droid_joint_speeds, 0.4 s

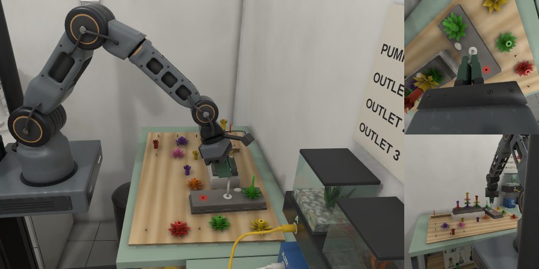R joints 11 29 104 -13 27 -153, 568 -118 117, 33 -17 -93, -46 -89 0, 5. Torso joints 521. Base. Camera 386 -848 613, 14 88 -45, 99 -14 3

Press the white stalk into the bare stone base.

[0.00, -0.01, 0.00, 0.02, 0.01, -0.02, 0.74, 0.001, 0.000, 0.000, 0.000]
